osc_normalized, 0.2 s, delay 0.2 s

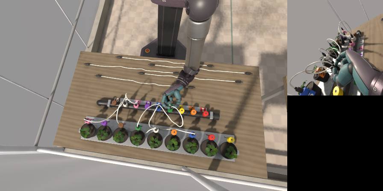R 663 68 97, 96 15 -23, 16 -99 0, 0, tips 18 36 105, 19 58 107, 6 46 62, -10 43 56, -22 42 51. Base. Camera 865 16 909, -30 -11 -95, -15 99 -7

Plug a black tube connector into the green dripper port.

[0.006, 0.000, -0.024, 0.025, -0.010, 0.000, 1.00, 0.000, 0.000, 0.000, 0.000, 0.000, 0.000, 0.000, 0.000, 0.000, 0.000, 0.000, 0.000, 0.000, 0.000, 0.000, 0.000, 0.000, 0.000]
